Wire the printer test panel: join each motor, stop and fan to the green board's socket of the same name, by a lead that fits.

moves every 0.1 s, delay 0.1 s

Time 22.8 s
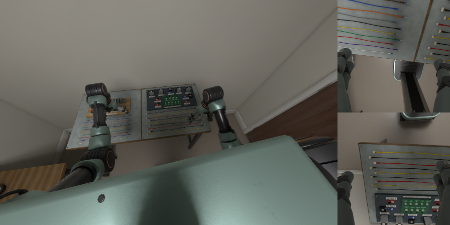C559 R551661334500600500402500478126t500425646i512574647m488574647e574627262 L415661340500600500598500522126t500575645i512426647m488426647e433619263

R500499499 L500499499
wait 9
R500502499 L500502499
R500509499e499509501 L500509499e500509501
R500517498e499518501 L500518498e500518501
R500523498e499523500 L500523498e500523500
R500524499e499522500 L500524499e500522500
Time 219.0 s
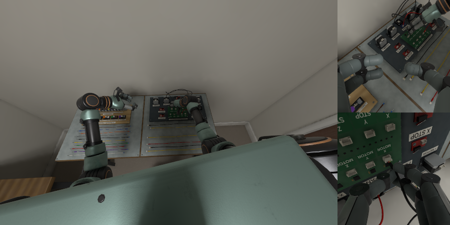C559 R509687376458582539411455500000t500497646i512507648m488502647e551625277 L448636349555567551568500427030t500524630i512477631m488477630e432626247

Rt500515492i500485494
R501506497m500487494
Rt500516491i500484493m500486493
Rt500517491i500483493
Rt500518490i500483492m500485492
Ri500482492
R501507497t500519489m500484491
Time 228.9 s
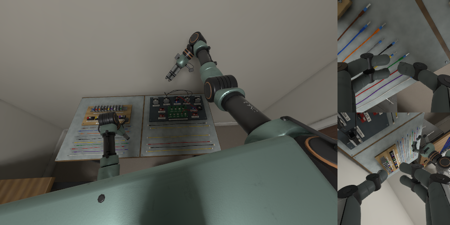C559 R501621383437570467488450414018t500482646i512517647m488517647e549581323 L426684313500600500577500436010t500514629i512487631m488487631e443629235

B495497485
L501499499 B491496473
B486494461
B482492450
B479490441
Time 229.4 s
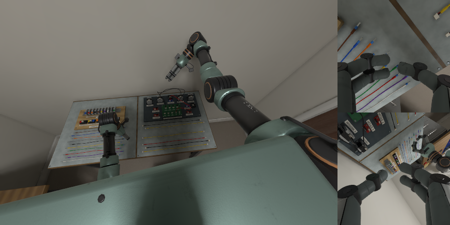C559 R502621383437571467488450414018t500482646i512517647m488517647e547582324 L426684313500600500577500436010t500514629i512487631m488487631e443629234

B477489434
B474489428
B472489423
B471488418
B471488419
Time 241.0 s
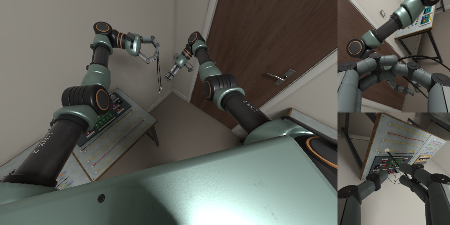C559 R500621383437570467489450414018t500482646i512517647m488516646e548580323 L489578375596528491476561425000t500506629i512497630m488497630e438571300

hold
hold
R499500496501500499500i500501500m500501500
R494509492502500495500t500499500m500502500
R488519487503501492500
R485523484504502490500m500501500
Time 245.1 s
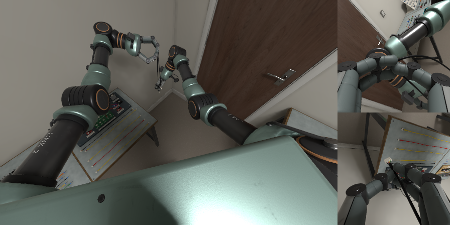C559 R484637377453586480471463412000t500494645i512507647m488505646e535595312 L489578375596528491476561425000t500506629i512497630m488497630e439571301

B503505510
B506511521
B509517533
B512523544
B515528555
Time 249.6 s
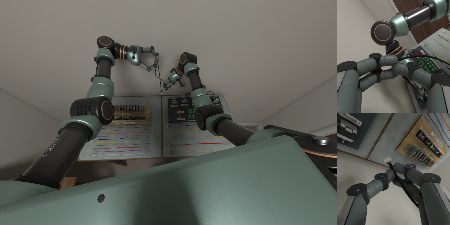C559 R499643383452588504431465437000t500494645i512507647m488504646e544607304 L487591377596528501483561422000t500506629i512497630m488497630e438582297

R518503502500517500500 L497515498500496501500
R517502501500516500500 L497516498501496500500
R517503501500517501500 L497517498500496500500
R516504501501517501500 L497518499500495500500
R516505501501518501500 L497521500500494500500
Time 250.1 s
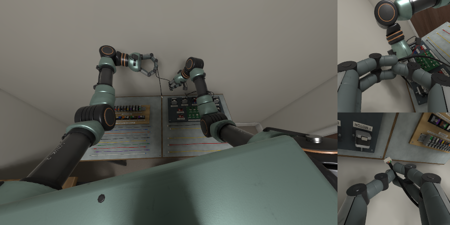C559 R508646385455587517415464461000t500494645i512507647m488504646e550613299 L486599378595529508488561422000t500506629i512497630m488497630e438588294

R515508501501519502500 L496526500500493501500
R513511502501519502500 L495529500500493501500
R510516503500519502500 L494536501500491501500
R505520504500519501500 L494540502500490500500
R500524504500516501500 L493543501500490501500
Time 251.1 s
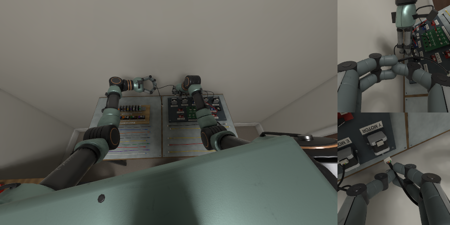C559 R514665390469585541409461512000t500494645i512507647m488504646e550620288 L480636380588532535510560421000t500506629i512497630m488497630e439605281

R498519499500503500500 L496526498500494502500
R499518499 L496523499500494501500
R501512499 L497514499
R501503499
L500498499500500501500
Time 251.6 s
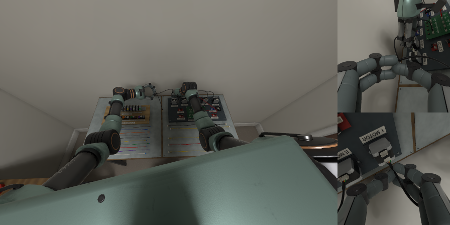C559 R514674390471586543410461517000t500494645i512507647m488504646e548620287 L477649381583534544516560422000t500506629i512497630m488497630e439608278

hold
hold
hold
hold
L501498499
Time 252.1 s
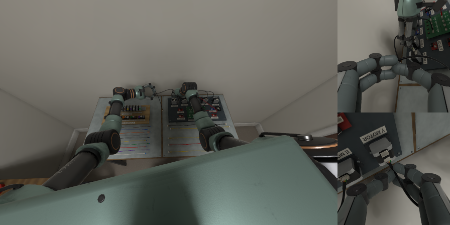C559 R514674390471585543410461517000t500494645i512507647m488504646e548620287 L477649381583535544516560422000t500506629i512497630m488497630e439608278

L501498500
hold
hold
hold
R499501498502502499500
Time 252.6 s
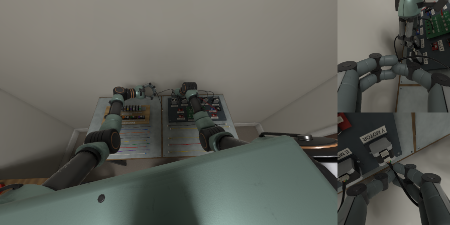C559 R514674390471585543410461517000t500494645i512507647m488504646e548620287 L478649381583535544516560422000t500506629i512497630m488497630e439608279

R499502497503505499500
R498504496503506500500
R499503497503505500500
R499504498
R500504499
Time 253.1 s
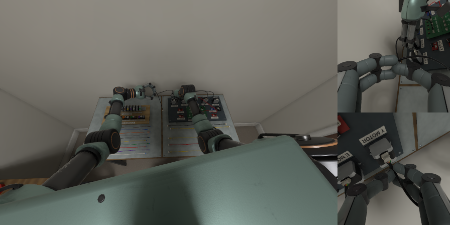C559 R513676390475584548411461522000t500494645i512507647m488504646e547622284 L478649381583535544516560422000t500506629i512497630m488497630e439608279

R501504499500501500500
R501503498
hold
hold
hold
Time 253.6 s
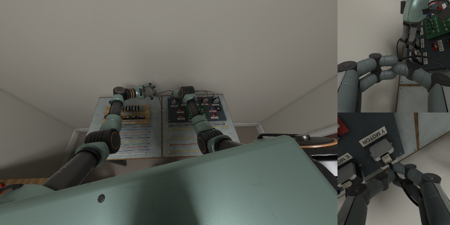C559 R513677390476583549411460523000t500495645i512507647m488504646e546622283 L478649381583535544516560422000t500506629i512497630m488497630e439608279

R500499499
R500496499
hold
hold
R501500498
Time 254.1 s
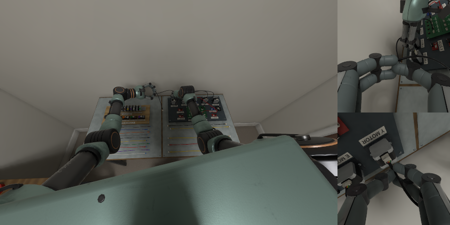C559 R513677389476584549411461523000t500495645i512507647m488504646e546622283 L478649381583535544516560422000t500506629i512497630m488497630e439607279

R501501498
R501502499
R500503499
hold
hold
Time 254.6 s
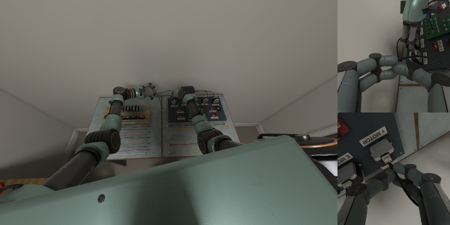C559 R513677390476584549411461523000t500495645i512507647m488504646e547622283 L478649381583535544516560422000t500506629i512497630m488497630e439608279

hold
R501503498t500508496i500491496m500495498
R502504498t500513493i500487494m500490496
R503505497t500515492i500486493m500489495
R502506497
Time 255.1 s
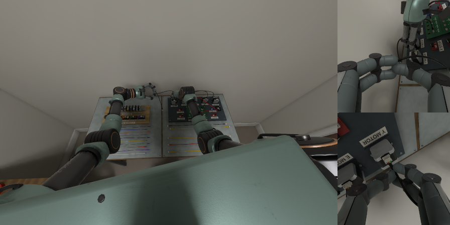C559 R514678390475583549411460523000t500496644i512507647m488503645e547622283 L478649381583535544516560422000t500506629i512497630m488497630e439607279

R502507497
R502507497
R502507497
hold
hold
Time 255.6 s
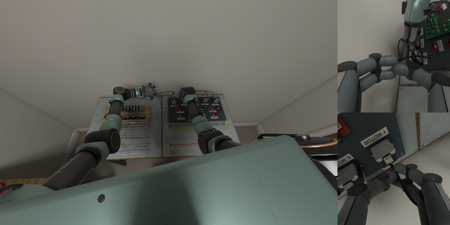C559 R514678390475583550411460522000t500497644i512508647m488502645e547622284 L478649382583535544516560422000t500506629i512497630m488497630e439607280

Rt500516490i500482492m500488494
Rt500517490i500481492
R502508498
R502510498
R502511497
R503512496
hold
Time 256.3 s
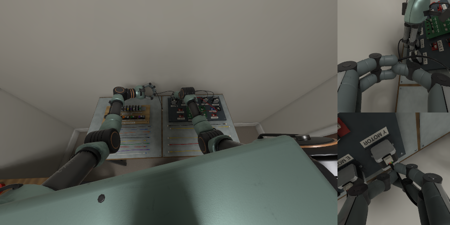C559 R514679390475583550411460522000t500499643i512509647m488502645e547622284 L478649382583535544516561422000t500506629i512497630m488497630e439607280

hold
hold
hold
R501506498t500513493i500481491m500489494
R501503498t500509495i500483493m500491496
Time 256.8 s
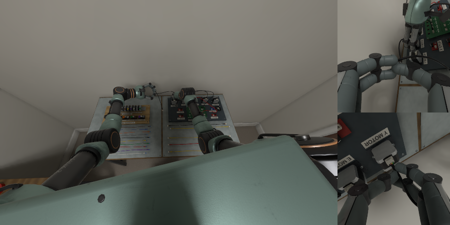C559 R514680390475583550411460522000t500500642i512510648m488503645e547622284 L478649382583535544516560422000t500506629i512497630m488497630e439607280

R500500499t500507497i500485494m500493497
R500498499t500506497i500486494m500494497
Rt500501499i500491496m500498499
Rt500491501i500500497m500507500
Rt500484502i500507498m500513501
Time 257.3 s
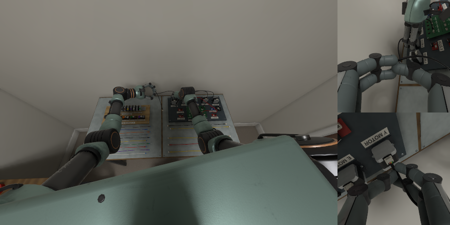C559 R514679389475584549411460523000t500498643i512510648m488503645e547622283 L477649381583535544516560422000t500506629i512497630m488497630e439607279

Rt500483502i500508499m500513501
Rt500486502i500508500
Rt500495501i500504501m500505501
hold
Rt500501500
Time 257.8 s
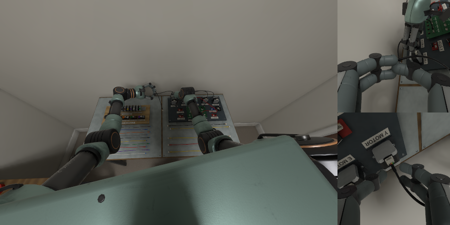C559 R514679389476584549411461523020t500480646i512518647m488517647e547622283 L478649381583535544516560422000t500506629i512497630m488497630e439608279

Rt500501500
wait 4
R499496500
R499493500t500504500i500495500m500496500
Rt500505500i500494500m500495500
Rt500505500m500495500
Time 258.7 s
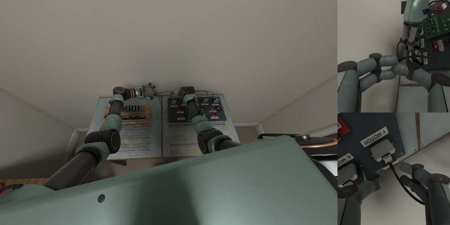C559 R514678389476584549411461523016t500483646i512516647m488516647e547622283 L478649381583535544516560422000t500506629i512497630m488497630e439608279

Rt500505500i500494500m500495500
Rt500505500i500494500m500495500
Rt500505500i500494500m500495500
Rt500505500i500494500m500494500
Rt500505500i500494500m500494500
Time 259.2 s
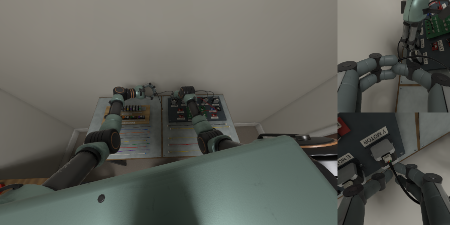C559 R514678389476584549411461523001t500490646i512508647m488509647e547622283 L478649381583535544516560422000t500506629i512497630m488497630e439608279

Rt500505500i500494500m500494500
Rt500506500i500498499m500494500
Rt500504498i500494498m500497499
R499500499t500508496i500490496m500495497
R499500500t500508496m500494497
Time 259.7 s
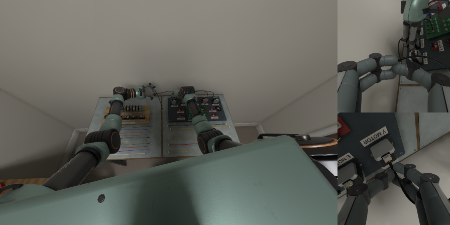C559 R514678389476584549411461523000t500493647i512507648m488503647e547622283 L478649381583535544516560422000t500506629i512497630m488497630e439608279

Rm500495498
hold
R500500499
hold
Rt500509496i500489496m500495498
R500501498t500514494i500486494m500491496
R501503498t500517492i500484493m500489495
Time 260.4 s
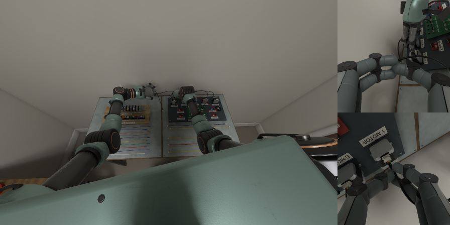C559 R513678390476584549411461523000t500494646i512506648m488502647e546622284 L478649381583535544516560422000t500506629i512497630m488497630e439608279

R501504497i500484492m500489494
R502505497
R502506497t500515492
R502507497m500490495
R501507497
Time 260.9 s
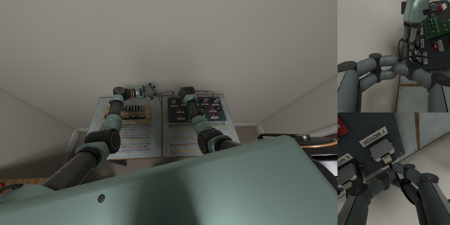C559 R513678390475583550411460522000t500496646i512506648m488501646e547622284 L478649381583535544516560422000t500506629i512497630m488497630e439607280

R501507497
hold
hold
Rt500520488i500478490m500485492
Rt500521487i500477489m500484491
R502508496
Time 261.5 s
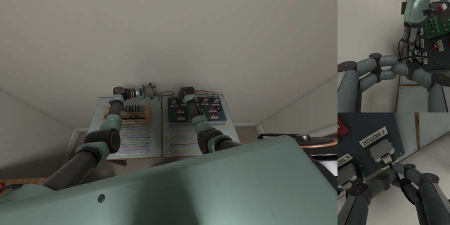C559 R513678390475583550411460522000t500496645i512506648m488501646e547622284 L478649382583535544516560422000t500506629i512497630m488497630e439607280

R503510495t500521487
R503511495
R503512495
R503512496
hold
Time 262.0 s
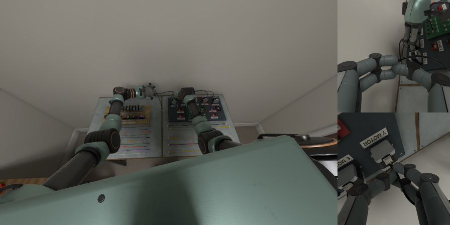C559 R514679390475583550411460522000t500497644i512507648m488500646e547622284 L478649382583535544516561422000t500506629i512497630m488497630e439607280

Rt500520488i500476488
R503511497
R503511497t500518489i500477489m500485492
R504513497t500516491i500478490m500487493
R504514497t500515492i500480491m500488494
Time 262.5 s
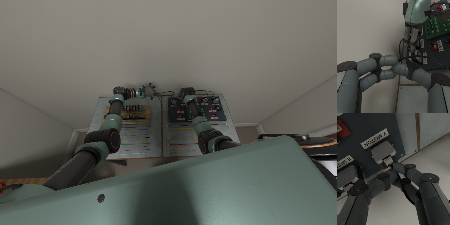C559 R514679390475583550411460522000t500498644i512508648m488500646e547622284 L478649382583535544516561422000t500506629i512497630m488497630e439607280

Rt500513493m500489494
Rt500512494i500480491m500490495
Rt500511494
Rt500511495i500481492m500490495
Rt500510495
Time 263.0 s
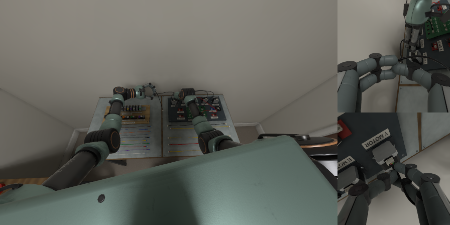C559 R514680390475583550411460522000t500499644i512509649m488501646e548622284 L478649382583535544516560422000t500506629i512497630m488497630e439607280

R502505498t500509496i500482493m500491496
R501500498t500508496i500483493m500492496
R500497499t500508497
R500496500i500484494m500493497
R500496499t500508497 L501498498
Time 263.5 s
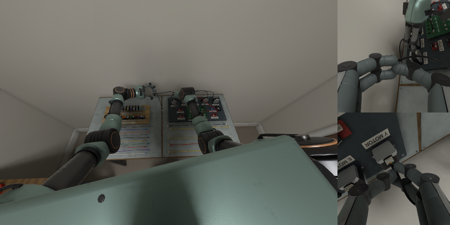C559 R514679389475584549411460523000t500497645i512508649m488501646e547622283 L478649381583535544516560422000t500506629i512497630m488497630e439607279

Rt500508496i500485494
hold
hold
Ri500486494m500494497
Rt500503497i500492495m500499498
Rt500493500i500502497m500509500
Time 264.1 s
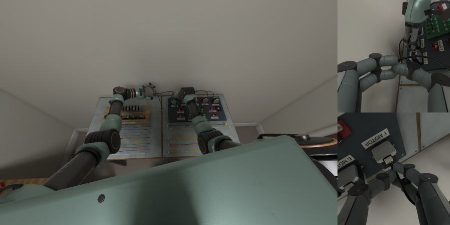C559 R514679389476584549411461523000t500496645i512507649m488501646e547622283 L478649381583535544516560422000t500506629i512497630m488497630e439608279

Rt500486500i500509497m500515500
Rt500485501i500510498m500516501
Ri500510499m500511501
Rt500496500i500505500
R500499499m500501500
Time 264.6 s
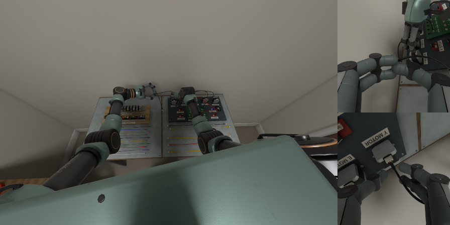C559 R514678389476584549411461523019t500481646i512517646m488517647e547622283 L478649381583535544516560422000t500506629i512497630m488497630e439608279

hold
hold
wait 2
R500499498500499500500
R497496492500494500500
R494494486500489500500
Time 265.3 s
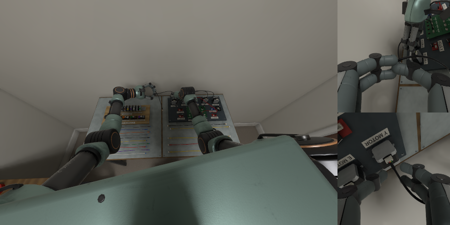C559 R514678389475584549411461522019t500481645i512518646m488517647e547622283 L478649381583535544516560422000t500506629i512497630m488497630e439608279

R493492482500486500500
R493490482500485500500
R494483483500483500500
R494475487500481500500 L500498499499500499500
R497473491499480500500 L502497500495498498500
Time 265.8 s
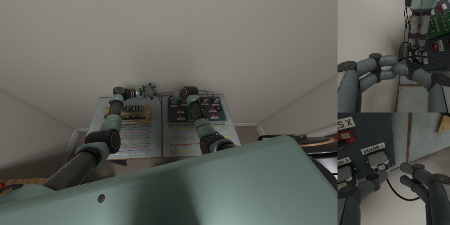C559 R510672380463584541408461497019t500481645i512518646m488517647e549624279 L478649381583535544516560422000t500506629i512497630m488497630e439608279

R500474495499480501500 L503495501491496497500
R503481499499483501500 L505495501488495495500
R504488501499487501500 L505494501487495495500
R504492502499489501500 L505493501486495494500
R505492502499490501500 L504493501486495495500
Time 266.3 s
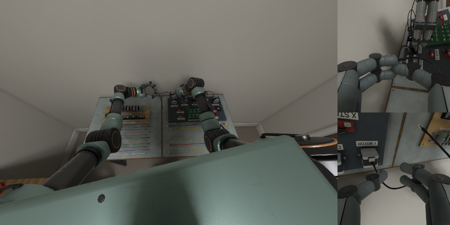C559 R510663379452584527413460471019t500481645i512518646m488517647e554622284 L479647382583537543526544414000t500506629i512497630m488497630e440607280

R505492502499490502500 L503494501486494495500
R506491502500491502500 L503493501486494495500
R506491502500491502500 L503493501486494495500
R507490502500491502500 L504493501487494495500
R506489503500491502500 L504494501487494495500
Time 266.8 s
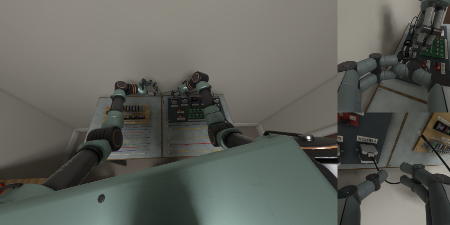C559 R513659380446582517421457457019t500481645i512518646m488517647e558618291 L481644384582540542538518409000t500506629i512497630m488497630e441606281

R506489502500492503500 L504494501487494495500
R507487502501492503500 L503493501487493495500
R508487502501492503500 L503494501487493495500
R508485502502492503500 L503493501487493495500
R507486502501492504500 L503493501487494495500
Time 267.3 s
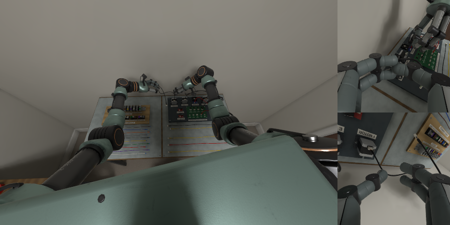C559 R517653382440579510430454445019t500481645i512518646m488517647e562614297 L483642385581542542549493413000t500506629i512497630m488497630e443605282

R508485502501492504500 L503493501487493495500
R508484502502492504500 L503493501486493495500
R508484502502492504500 L503493501487493496500
R509483502502492505500 L503493501487493496500
R509482502503492505500 L502494500487492495500
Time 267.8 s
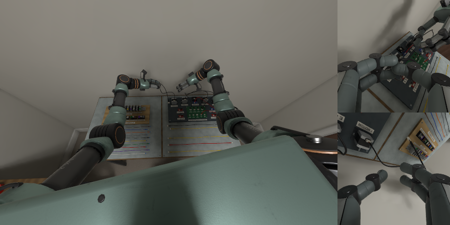C559 R521646383433575502442451435019t500481645i512518646m488517647e567610302 L485639387579546541557469424000t500506629i512497630m488497630e444603283

R508484501503493504500 L502493501488493495500
R504489500502495503500 L501496500493496497500
R502495499 L500497499
R500498498500500500500 L499499498500499500500
hold
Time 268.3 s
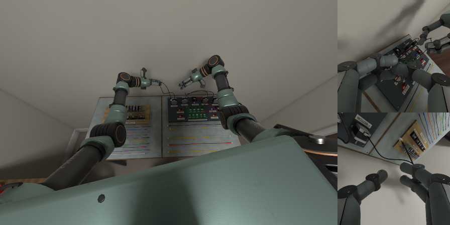C559 R524641384429571499451450428019t500481645i512518646m488517647e570606305 L485638387578547541561456434000t500506629i512497630m488497630e445602284

hold
hold
hold
R498499499 L499499498
L499499497
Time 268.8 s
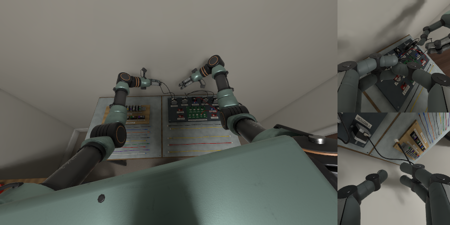C559 R523641384429571499451450429019t500481645i512518646m488517647e570606305 L485638387578547541561456434000t500506629i512497630m488497630e445603283

R498499498
hold
hold
hold
hold
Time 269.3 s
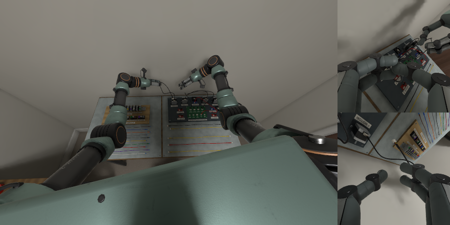C559 R523641384429571499451450429019t500481645i512518646m488517647e569606305 L485638387578547541561456434000t500506629i512497630m488497630e445603283

hold
hold
hold
hold
hold
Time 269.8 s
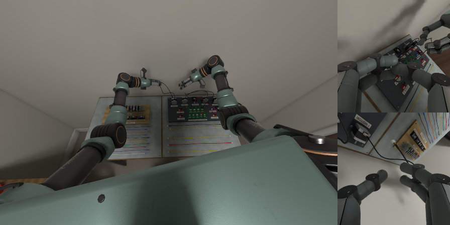C559 R523641384429571499451450429019t500481645i512518646m488517647e569606305 L485638387578547541561456434000t500506629i512497630m488497630e445603283

R492508494498502494500t500498500i500502500m500503500
R484517490495504489500
R479521487494505486500t500498500
R480518488496506485500m500501500
R482516488497507485500
